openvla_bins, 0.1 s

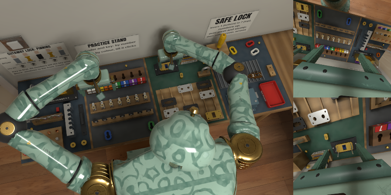R 112 -167 1304, 2 34 94, -98 20 -5, 84. L -188 -29 1037, 1 35 94, -98 20 -6, 110. Base. Camera 1258, 0 -36 -93

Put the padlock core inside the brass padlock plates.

139 133 133 127 131 135 103 128 128 128 128 128 128 255 128 128 128
